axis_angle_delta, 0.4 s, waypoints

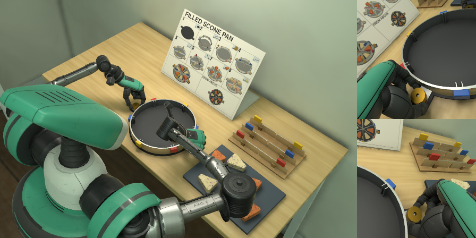R 494 -24 888, 13 19 -97, 82 -57 0, 14, tips 14 26 124, 15 67 125, 6 44 65, -10 40 58, -22 40 52. L 479 280 888, -14 -20 -97, -83 56 0, 14, tips 15 -26 125, 15 -67 125, 7 -43 67, -10 -40 59, -22 -40 54. Base. Camera -170 -585 2002, 48 46 -75, 70 -71 1

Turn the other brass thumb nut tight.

right position: 0.0 0.0 0.0; rotation: 0.01 0.01 1.00 41.5; gripper: 1.8; thumb: 0.0 -0.3 0.0; index: 0.0 0.2 0.0; middle: 0.0 0.0 0.2; ring: 0.0 0.0 0.1; little: 0.1 0.0 0.1
left position: -0.1 0.0 0.0; rotation: 0.01 0.01 1.00 41.2; gripper: 1.9; thumb: 0.0 0.4 0.0; index: 0.0 -0.3 0.0; middle: 0.0 0.0 0.2; ring: -0.1 0.0 0.1; little: 0.0 0.0 0.1
base: 0.0 0.0 0.0
